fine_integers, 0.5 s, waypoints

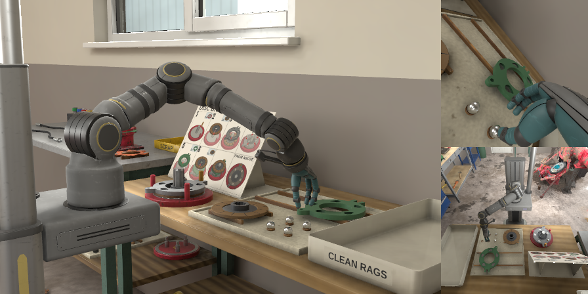R 526 -226 78, 0 0 -100, 100 7 0, 30, tips 12 18 104, 20 60 105, 5 60 105. Base. Camera -529 -1175 460, 63 76 -17, 77 -64 0
52552,-22642,7824,-21463,-22910,-62,2957,1234,1825,10415,2042,6036,10528,519,6050,10483,0,0,0

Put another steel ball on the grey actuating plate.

52574,-23195,7755,-21641,-22849,-75,2988,1257,1850,10418,2039,6042,10526,516,6056,10479,6,2,3
